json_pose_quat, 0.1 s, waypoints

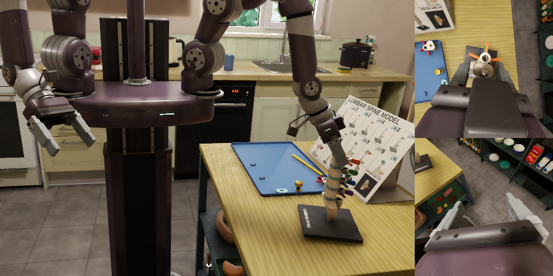R 299 -164 303, 58 53 -62, 74 -65 13, 94. L 293 539 229, 19 49 -85, 94 -35 0, 59. Base. Camera 1101 -48 627, -90 23 -36, 22 97 4
{"right": {"position": [0.299, -0.164, 0.303], "rotation": [0.123, -0.808, -0.397, -0.417], "gripper": 0.094}, "left": {"position": [0.293, 0.539, 0.229], "rotation": [0.155, -0.790, -0.549, -0.226], "gripper": 0.059}, "base": [0.000, 0.000, 0.000]}

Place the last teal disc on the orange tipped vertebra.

{"right": {"position": [0.298, -0.165, 0.303]}, "left": {"position": [0.286, 0.523, 0.239], "rotation": [0.157, -0.789, -0.550, -0.227]}, "base": [0.000, 0.000, -0.001]}
